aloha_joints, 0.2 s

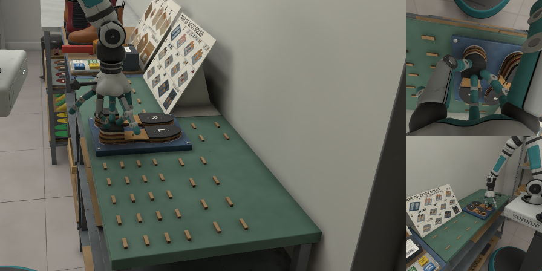R joints -6 14 138 0 27 -45, 404 40 79, 1 0 -100, 63 78 0, 25, tips 0 -20 146, 112 -36 129, 12 17 146, -12 16 146, -114 -37 128. Torso joints 720. Base. Camera 393 -1233 641, 19 89 -42, 98 -18 8
[-0.111, 0.244, 2.413, 0.001, 0.478, -0.781, 0.16, 0.000, -0.020, 0.146, 0.112, -0.036, 0.129, 0.012, 0.017, 0.146, -0.012, 0.016, 0.146, -0.114, -0.037, 0.128, 0.720, 0.000, 0.000, 0.000]

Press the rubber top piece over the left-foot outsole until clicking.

[-0.111, 0.275, 2.415, 0.003, 0.449, -0.784, 0.15, 0.000, -0.020, 0.148, 0.112, -0.036, 0.129, 0.012, 0.016, 0.148, -0.012, 0.016, 0.148, -0.116, -0.037, 0.126, 0.718, 0.000, 0.000, 0.000]
